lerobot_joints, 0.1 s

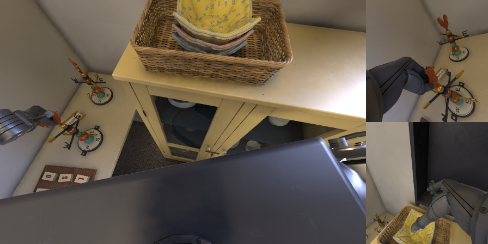R joints 12 131 39 106 -52 59 -108, 395 -188 814, 31 59 -74, 94 -30 16, 81, tips 13 -10 103, 18 89 104, 3 90 105, -11 90 102, -24 88 86. L joints 12 90 -41 120 29 -51 89, 434 429 246, 8 -2 -100, -87 -48 -6, 4, tips 13 -28 104, 18 -45 106, 3 -44 104, -10 -42 102, -23 -41 92. Torso joints 863. Base. Camera 111 -10 750, 41 -8 -91, -19 -98 0
{"right_j1.pos": 12.1, "right_j2.pos": 130.7, "right_j3.pos": 38.7, "right_j4.pos": 106.2, "right_j5.pos": -51.9, "right_j6.pos": 58.9, "right_j7.pos": -108.2, "right_grip.pos": 100, "right_thumb_x.pos": 12.6, "right_thumb_y.pos": -10.4, "right_thumb_z.pos": 103.3, "right_index_x.pos": 17.7, "right_index_y.pos": 89.0, "right_index_z.pos": 104.3, "right_middle_x.pos": 3.3, "right_middle_y.pos": 89.6, "right_middle_z.pos": 105.3, "right_ring_x.pos": -10.5, "right_ring_y.pos": 89.9, "right_ring_z.pos": 102.2, "right_little_x.pos": -23.7, "right_little_y.pos": 87.9, "right_little_z.pos": 85.8, "left_j1.pos": 11.8, "left_j2.pos": 89.6, "left_j3.pos": -41.1, "left_j4.pos": 119.8, "left_j5.pos": 28.7, "left_j6.pos": -51.3, "left_j7.pos": 88.5, "left_grip.pos": 5, "left_thumb_x.pos": 12.7, "left_thumb_y.pos": -28.5, "left_thumb_z.pos": 104.5, "left_index_x.pos": 17.8, "left_index_y.pos": -45.2, "left_index_z.pos": 106.2, "left_middle_x.pos": 3.0, "left_middle_y.pos": -44.4, "left_middle_z.pos": 104.5, "left_ring_x.pos": -10.3, "left_ring_y.pos": -41.7, "left_ring_z.pos": 102.5, "left_little_x.pos": -23.2, "left_little_y.pos": -41.0, "left_little_z.pos": 91.7, "t1.pos": 862.6, "forward.pos": 0.0, "left.pos": 0.0, "turn_left.pos": 0.0}

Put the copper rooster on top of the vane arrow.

{"right_j1.pos": 12.1, "right_j2.pos": 130.7, "right_j3.pos": 38.7, "right_j4.pos": 106.3, "right_j5.pos": -51.9, "right_j6.pos": 58.9, "right_j7.pos": -108.1, "right_grip.pos": 100, "right_thumb_x.pos": 12.5, "right_thumb_y.pos": -10.3, "right_thumb_z.pos": 103.3, "right_index_x.pos": 17.8, "right_index_y.pos": 89.0, "right_index_z.pos": 104.3, "right_middle_x.pos": 3.3, "right_middle_y.pos": 89.6, "right_middle_z.pos": 105.3, "right_ring_x.pos": -10.6, "right_ring_y.pos": 89.9, "right_ring_z.pos": 102.2, "right_little_x.pos": -23.7, "right_little_y.pos": 87.8, "right_little_z.pos": 85.8, "left_j1.pos": 11.1, "left_j2.pos": 90.3, "left_j3.pos": -41.7, "left_j4.pos": 118.8, "left_j5.pos": 28.5, "left_j6.pos": -46.6, "left_j7.pos": 85.9, "left_grip.pos": 0, "left_thumb_x.pos": 11.1, "left_thumb_y.pos": -40.6, "left_thumb_z.pos": 100.4, "left_index_x.pos": 16.8, "left_index_y.pos": -36.0, "left_index_z.pos": 102.5, "left_middle_x.pos": 3.2, "left_middle_y.pos": -43.7, "left_middle_z.pos": 104.2, "left_ring_x.pos": -10.4, "left_ring_y.pos": -38.8, "left_ring_z.pos": 101.4, "left_little_x.pos": -23.3, "left_little_y.pos": -41.1, "left_little_z.pos": 91.6, "t1.pos": 862.6, "forward.pos": 0.0, "left.pos": 0.0, "turn_left.pos": 0.0}
